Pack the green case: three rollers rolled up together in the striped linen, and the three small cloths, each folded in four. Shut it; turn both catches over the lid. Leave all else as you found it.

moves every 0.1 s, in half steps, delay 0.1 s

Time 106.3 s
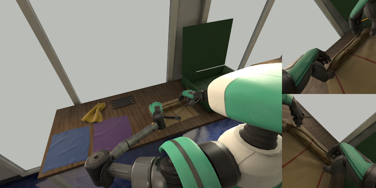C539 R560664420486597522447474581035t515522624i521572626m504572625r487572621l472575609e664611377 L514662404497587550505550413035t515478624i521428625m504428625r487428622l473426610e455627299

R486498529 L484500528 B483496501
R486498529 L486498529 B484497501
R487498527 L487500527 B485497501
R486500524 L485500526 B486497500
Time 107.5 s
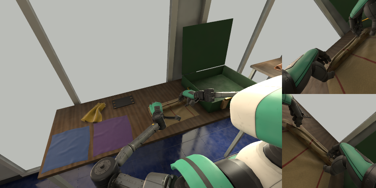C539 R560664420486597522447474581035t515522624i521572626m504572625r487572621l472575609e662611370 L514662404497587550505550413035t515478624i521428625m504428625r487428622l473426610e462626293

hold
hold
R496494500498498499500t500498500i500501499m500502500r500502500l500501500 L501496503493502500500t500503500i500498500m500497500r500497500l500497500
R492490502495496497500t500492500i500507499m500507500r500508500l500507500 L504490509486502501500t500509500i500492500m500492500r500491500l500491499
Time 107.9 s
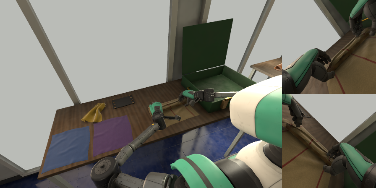C539 R560664420486597522447474581035t515522624i521572626m504572625r487572621l472575609e662611370 L514663404497587550505550413035t515478624i521428625m504428625r487428622l473426610e462626293

R486486504493494496500t500490500i500510500m500510500r500510500l501507500 L506484517477504500500t500510500i500491500m500491500r500491500
R484484504490492494500l501507500 L510482519470506499500t500507500l500494500
R483482506489490491500l500504500 L509478521466508499500
R482480508487490490500 L509478521464508498500l500499500
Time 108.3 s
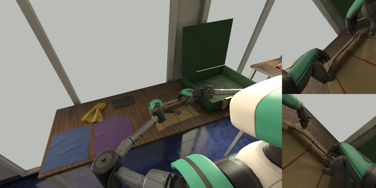C539 R557661421489598516443481580054t515513624i521582626m504581625r487582621l473583609e659608372 L516660407499594534502534406054t515488624i521419625m504419625r487418622l473416609e463620301

R482486511484490488500 L506480522465508501500r500499500
R484490516483490486500 L505486524465510501500
R489496519481490485500 L499492525467510502500
R492500518481492485500 L498496524468510500500e529474549
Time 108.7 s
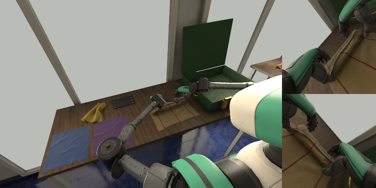C539 R554659423497600504436495577055t515512624i521582626m504582625r487582621l472584609e651605375 L517657411500600510495510401055t515488624i521419625m504418625r487418622l473416609e468615312

R496508511485494489500 L496504519474508501500
R497512505492496493500 L498510511483506502500
R500514500 L499516502
R501508498 L501512498497502501500
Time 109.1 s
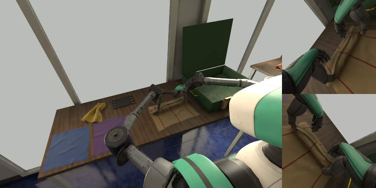C539 R553661425504600495433507574055t515512624i521582626m504582625r487582621l472584609e647605376 L516659413499600494490494401055t515489624i521419625m504418625r487418622l473416609e472612318

R501504498500500500500
hold
hold
R500500500
hold
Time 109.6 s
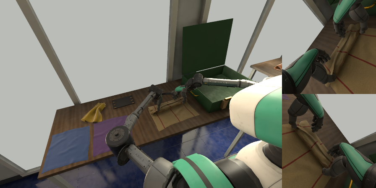C539 R554662425504600495433507574055t515512624i521582626m504582625r487582621l472584609e647605376 L516660413499600493489493401055t515489624i521419625m504418625r487418622l473416609e473613318

R500500500 L499500502
R498502503 L498504503
R498506503 L501506503
R500508500 L501508498
R502508492 L501506494
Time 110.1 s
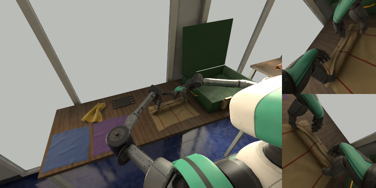C539 R553663425505600495433507574055t515512624i521582626m504582625r487582621l472584609e646605376 L516661414499600493490493401055t515489624i521419625m504418625r487418622l473416609e473613318

R505504487 L502504488
R505502482 L505500482
R506500481 L506500481
R506500481 L508498482
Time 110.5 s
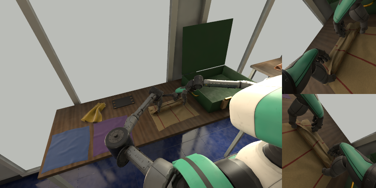C539 R554664422504600495433507574055t515512624i521582626m504582625r487582621l472584609e648606376 L517662411499600493490493401055t515489624i521419625m504418625r487418622l473416609e471614316

R507500483 L505500482
R507500483 L505500482
R506500481 L505500482
R506500481 L505498482
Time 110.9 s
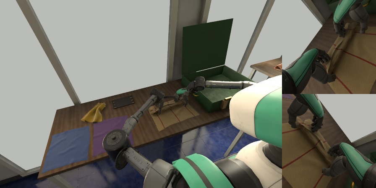C539 R556664419504600495433507574055t515512624i521582626m504582625r487582621l472584609e651606375 L518662407499600493490493401055t515489624i521419625m504418625r487418622l473416609e470614314

R505498482 L506498481
R505498482 L505500482
R505500482 L508500482
R505500482 L505500482
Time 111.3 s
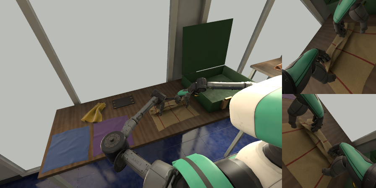C539 R557664415504600495433507574055t515512624i521582626m504582625r487582621l472584609e653606374 L519662404499600493490493401055t515489624i521419625m504418625r487418622l473416609e468614312

R505500482 L505498482
R505498482 L504498484
R506500485 L506498485
R505500487 L505500487
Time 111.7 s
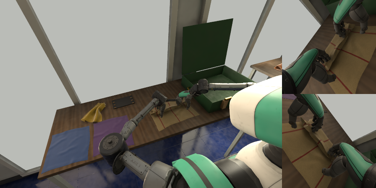C539 R558664412504600495433507574055t515512624i521582626m504582625r487582621l472584609e654606374 L520662401499600493490493401055t515489624i521419625m504418625r487418622l473416609e467614311

R503500490 L503500490
R501500494 L501500494
hold
hold
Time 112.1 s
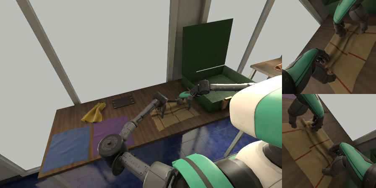C539 R558664410504600495433507574055t515512624i521582626m504582625r487582621l472584609e655606374 L521662399499600493490493401055t515489624i521419625m504418625r487418622l473416609e467614310

hold
R499498502t500507500i500494500m500495500r500494500l500495500 L499498502501500498500t500494500i500506500m500506500r500506500l500506500
R497498505502500501500t500512500i500489500m500489500r500489500l500490500 L500498504503500499500t500488500i500511500m500511500r500511500l500512500
R497498510503500502500t500513500i500488500m500488500r500488500l500489500 L498500508504500500500t500488500i500512500m500512500r500512500l500512500
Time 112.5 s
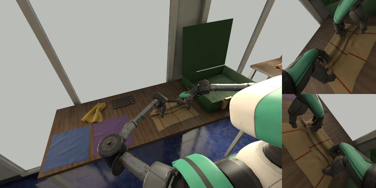C539 R558664411504600495433506574044t515518625i521576626m504577625r487577621l472579610e655606374 L521662399499600494490494401044t515483624i521424625m504424625r487423622l473422609e467614310

R495500513505500503500t500511500i500488500m500488500r500488500l500489500 L498500508504500500500t500489500i500512500m500511500r500512500l500511500e500494500
R494500515504500505500t500503500i500494500m500495500r500495500l500496500 L497500510505500499500t500492500i500504500m500505500r500506500l500505500
R494498515504500505500t500503500i500496500m500495500r500496500l500495500 L496498511505500499500t500497500i500504500m500504500r500504500l500504500
R496500516t500502499i500497499m500499500 L497500510505500499500i501500500m500501500
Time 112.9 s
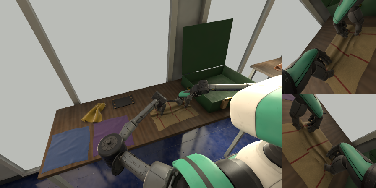C539 R557664414502600498433503574024t515527625i521566626m504566625r487566621l472569610e655606374 L520662401500600497489497401023t515472624i521434625m504434625r487434622l472432609e467614310

R496498516505500503500t501509497i500494498m500498499 L498498511504500500500t500496499i500504500m500502500l500501500
R494498515t500501500i500499500m499500500 L497500510504498500500t500499500i500501500
R496498511504500505500t500505499i500498500m500499500 L498500508504500500500t500496499i500502499
R497498510t501509498i500496499m500497500 L499500506504500500500t500500501i500499500
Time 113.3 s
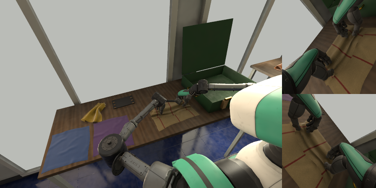C539 R556664417500600500433499574017t515531623i521562625m504565625r487565621l472567610e654606374 L520662404500600500490500401019t515470624i521437625m504436625r487435622l472433609e467614310

R499500506t500498501i500502500m501500500 L500498504
hold
Rt499493502 L500498500501500498500t500501500
L500500500
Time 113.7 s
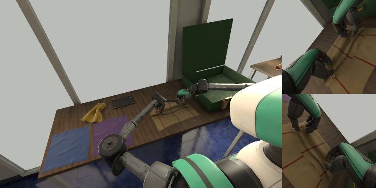C539 R555664418499600501433499574018t515531624i521564625m504564625r487565621l472567610e654607374 L520662404500600501490501401019t515470625i521436625m504436625r487435622l472433609e467615310

hold
hold
R499504502 L500504500
R499508502 L499508502
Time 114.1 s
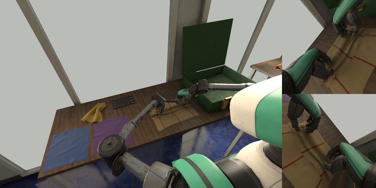C539 R555664418499600501433498574020t515530624i521564625m505565625r487565621l472567610e654607374 L520662404501600502490502401020t515471625i521436625m504436625r487435622l472433609e467615310

R499510502 L499510502
R499506502 L499506502
R500504500
L500502500
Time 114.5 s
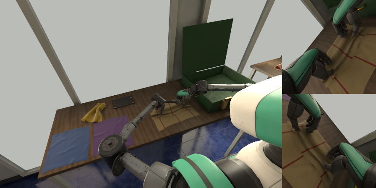C539 R555665418499600501433498574020t515530624i521564625m505565625r487565621l472567610e653607374 L519663405501600502490502401020t515471625i521436625m504436625r487435622l472433609e467615310

Rm499500501 Lm500499500
hold
hold
Lm499498501
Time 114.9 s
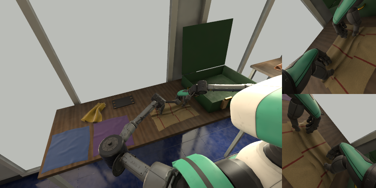C539 R555665418499600501433498574019t515529624i521564625m504564625r487565621l472567610e653607374 L520663405500600502490502401020t515471625i521436625m504436625r487435622l472433609e467615310

hold
R501502503 L499502502
R499502506 L497502505
R497502510 L497502510
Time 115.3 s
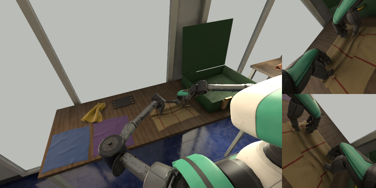C539 R555665419499600501433498574019t515529624i521564625m504564625r487565621l472567610e653607374 L519663405500600502490502401020t515471625i521436625m504436625r487435622l472433609e467615310

R497504514 L494502515
R495504518 L495504518m500498501
R495502520 L494504519
R494502519 L494504519m501501500
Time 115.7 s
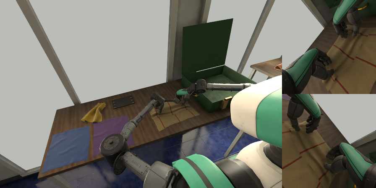C539 R554666422499600501433498574020t515529624i521564625m504564626r487565621l472567610e651608375 L518663408501600502490502401020t515471625i521437625m503434626r487435622l472433609e468616312

R494502519 L494504519
R494500519i500500501 L495502518
R494500519 L494502519
R494500519 L494502519
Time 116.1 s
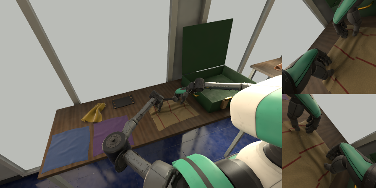C539 R553666426499600501433498574019t515529624i521564626m504563625r487565621l472567610e649608375 L517663412500600502490502401020t515471625i521436625m504437625r487435622l472433609e470616314

R494502519 L495502520
R495502520i500501500m501502501 L495502520m499498501
R495504520m501502500 L494506519
R494502519m500501500 L494504519
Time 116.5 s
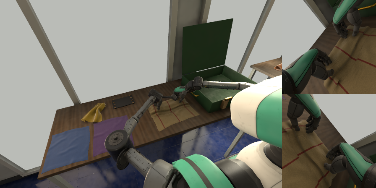C539 R552666429499600501433499574019t515530624i521564626m504564626r487565621l472567610e647608376 L516663415500600502490502401020t515471625i521436625m504436626r487435622l472433609e471616315

R495502518m499500500 L495504518
R496502516m500499500 L497504514
R495504513 L495504513t500499500
R496504507 L497508505
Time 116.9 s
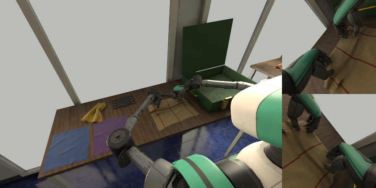C539 R551665432499600501433498574020t515529624i521565626m504564625r487565621l472567610e644608376 L515663419501600502490502401021t515472625i521435625m503435626r487435622l472433609e473616318

hold
hold
Li500501500
Lt499499500
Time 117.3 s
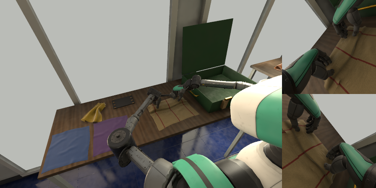C539 R551666432499600501433499574020t515529624i521565626m504564625r487565621l472567610e643608376 L515663419501600502490502401021t515471625i521435625m503435626r487435622l472433609e473616318

hold
hold
hold
hold
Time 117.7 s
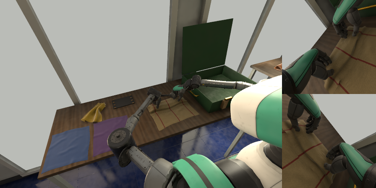C539 R551665432499600501433499574020t515529624i521565626m504564625r487565621l472567610e643608376 L515663419501600502490502401020t515471625i521436625m503435626r487435622l472433609e473616318

hold
Lt500499499
Li501500500
hold
hold
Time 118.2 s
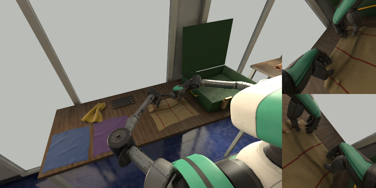C539 R550665432499600501433499574020t515529624i521565626m504564625r487565621l472567610e643608376 L515663419501600502490502401019t515470624i522436625m503435626r487435622l472433609e473616318

hold
R500502504 L498504503
R499502506 L498504508t500500501i499500501
R497502510 L496504511
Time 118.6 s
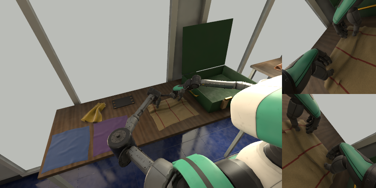C539 R550665433499600501433499574019t515530624i521565626m504564625r487565621l472567610e643608376 L515663419501600502490502401020t515470624i522436625m503435626r487435622l472433609e474616318

R496502511t500499500 L496504516i499500500
R496504516 L495504518
R494504515 L495506518
R496504516 L495506518e507494511
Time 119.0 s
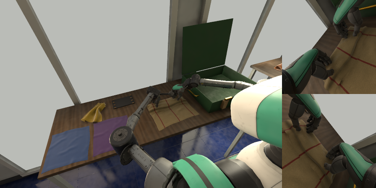C539 R550665435499600501433499574019t515530624i521565626m504564625r487565621l472567610e641608377 L514663422501600502490502401018t515469624i521436626m503435626r487435622l472433609e475616320

R500500500 L500496504m501501500r500501500l500501500
hold
R501498494
hold
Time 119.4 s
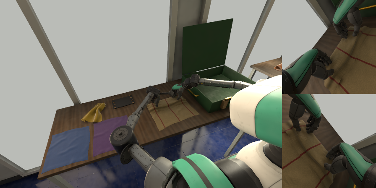C539 R549665435499600501433499574019t515530624i521565626m504564625r487565621l472567610e641608377 L514663422501600501490501401019t515470625i521436626m504436626r487436622l472434609e475616320

hold
hold
Rt500499501
R500496500t500495501i500504500m500504500r500504500l500504500 L501494498t500503500i500497500m500497500r500497500l500496500
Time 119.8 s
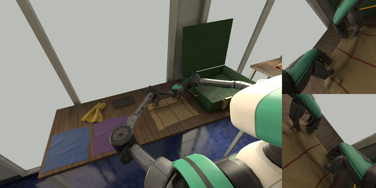C539 R549665435499600501433499574020t515529624i521565626m504564625r487565621l472567610e641608377 L514663422501600502490502401019t515470625i521436626m504436626r487436622l472434609e475616320

R501484498500502500500t501490501i500507500m500508500r500508500l500508500 L501482498500498500500t500508500i500492500m500492500r500492500l500492500
R502472492500504500500t500490500 L502470492500494500500
R510462478502508501500t500496500 L505464475502492501500
R517464462502510501500t500501499r500501500 L509466457502492501500l500498500
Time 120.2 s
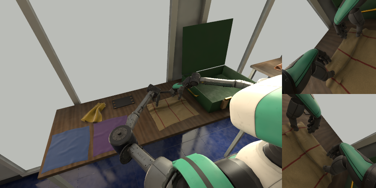C539 R550661434499600501435498576037t515520625i521571626m504572625r487573621l472574610e643606377 L514658421500600502493502400034t515477625i521428626m504429626r487428622l472426609e474614319

R525478448502510501500 L512480442500492500500
R529494441500508500500 L515494433500492500500
R531502437500506500500 L516504431498492499500
R530504436498506499500 L516502431500492500500e473496464
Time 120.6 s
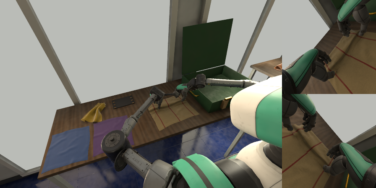C539 R556658423498600503440497580035t515522624i521572626m504572625r487573621l472575610e653605374 L517656408500600503499503400035t515478625i521428626m504428626r487428622l472425609e468614312

R530504436498508499500 L515502430500492500500
R530506439500508500500 L515506430500494500500
R528516442500506500500 L515516433498494499500
R526526446500504500500 L516524440
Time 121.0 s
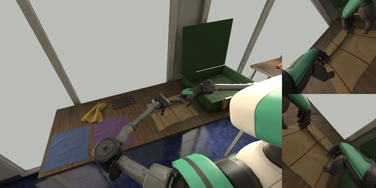C539 R562659410498600503444496583035t515522624i521572626m504572625r487573621l472575610e661605371 L520657394500600504504504400035t515478625i521428626m504428626r487428622l472425609e463614304

R522532453 L515532449497498501500
R517530462500502500500 L512530459
R513526473 L509526468498498499500
R508516482 L506516478
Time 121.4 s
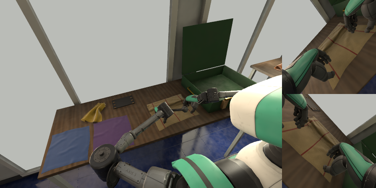C539 R565665403498600504445496583035t515522624i521572626m504572625r487573621l472575610e665607370 L522662386500600503505503400035t515478625i521428626m504428626r487428622l472425609e462616300

R505508491
R502502497
hold
hold
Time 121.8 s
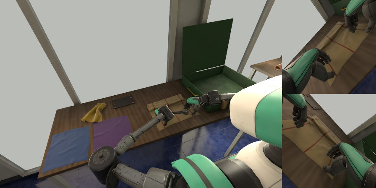C539 R566666401498600503445496583035t515522624i521572626m504572625r487573621l472575610e666608369 L523664384500600503506503400035t515478625i521428626m504428626r487428622l472425609e461617299

R499506502 L500506500
R498514503 L499514502
R498518503498500499500 L499518502
R500518504 L499518502
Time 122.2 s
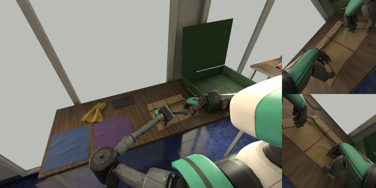C539 R566669402498600503445497583035t515522624i521572626m504572625r487573621l472575610e665609369 L523666384500600503506503400035t515478625i521428626m504428626r487428622l472425609e462618299

R500514504 L500514500
R498512503 L500512500
hold
hold
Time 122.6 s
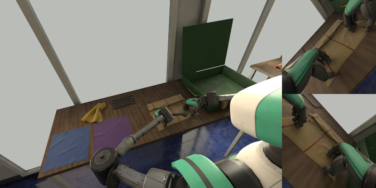C539 R565670402498600503445497583036t515521624i521572626m504572625r487573621l472575610e664610369 L523668384500600503506503400034t515478625i521428626m504428626r487428622l472425609e462619299

hold
Rt500503500i500496500m500497500r500497500l501498500 Lt501496500i500503500m500503500r500504500l500503500
Rt500505500i500493500m500495500r500495500l501496500 Lt501494500i500506500m500506500r500506500l500505500
Rm500495500r500495500 L501504503r500506500l500505500
Ri500493500m500495500r500495500l500496500 L501504503t500494500i500506500m500506500r500506500l500505500
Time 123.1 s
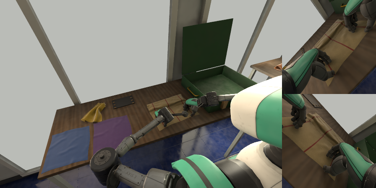C539 R565670402498600502445497583028t515523624i521566626m504568625r487568621l473571610e664610369 L523668384500600503506503400025t515474625i521433626m504433626r487433622l472430609e462619299

Rt500504500i500493500m500495500r500495500l500496500 Lt500495500i500506500m500506500r500506500l500505500
Rt500505500i500493500m500495500r500495500l500495500 Lt500495500i500506500m500506500r500506500l500505500
Ri500493499m500495500r500495500l500494500 Lt500494500i500506500m500506500r500506500l500505500
Rt501505500i500493499m500495500r500495500l500494500 Lt500494500i500506500m500506500r500506500l500505500
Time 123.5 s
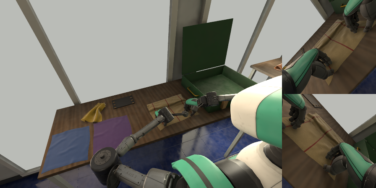C539 R565670402498600502445497583020t514525624i521558626m504562626r487563621l473566610e664610369 L523668385500600503506503400015t515469625i521439626m504440626r487440622l472435609e462619299

R501508503t501506500i500494500m500495500r500495500l500494500 Lt500494500i500506500m500506500r500506499l500505500
Rt501506500i500495500m500494500r500495500l500494500 Lt500494500i500506500m500506500r500506499l501506500
Rt500507500i500494499m500494500r500495500l500494500 Lt500493499i500507499m500506499r500506500l501506500
Rt500507500i500495499m500494500r500495500l500494499 Lt500493499i500507498m500506499r500505500l500506500
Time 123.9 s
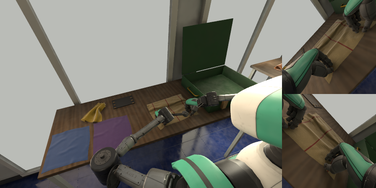C539 R566670402498600502445497583009t515529625i521551626m504555626r487556622l472558610e664610369 L523668385500600503506503400001t514463625i521446626m504447626r487448621l472442609e462619299

Rt500507500m500494500r500495500l500494499 Lt500493500i500506499m500505500r500505500l500505500
Rt501507499m500494499r500495500l500494500 Ll500505500
Rt501508499r500495500 Lt501493499l500504500
Rt501508500r500496500 Lt501490497m500504498
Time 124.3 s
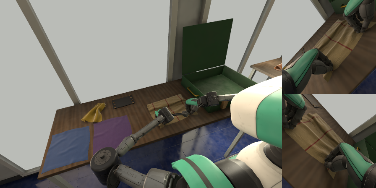C539 R566670402498600503445497583000t515535625i521547624m504548625r487550622l472551609e664610369 L523668385500600503505503400000t515460626i521450625m504451627r487453622l472449610e462619299

Lt502478492i499511496m500507496
Rt501509499l500499500 Lt503468486i498517492m501510494
Rt501510498m500501500 Lt504467485i498518492m501510494
Rt502516495i499493498m500498499
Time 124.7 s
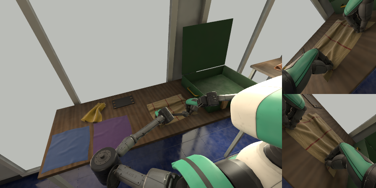C539 R565670402498600503445497583000t514539626i521548625m504548625r487547622l472549610e664610369 L523668385500600503505503400000t513453624i522449626m505453625r487453622l472451609e462619299

Rt503525489i498488494m500494497 Lt505473487
Rt504531485i498483492m501491496 Lt506473487m502507497
Ri499482492
hold
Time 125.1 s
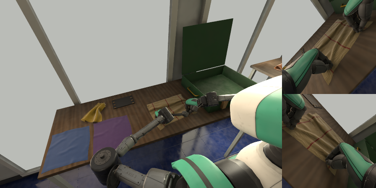C539 R565670402498600503445497583000t514543624i519550625m505547625r487547622l472549609e664610369 L523668385501600503506503400000t513452624i521449626m504454625r487453622l472451609e462619299

Lm500507496
hold
hold
R497506501 L499502502
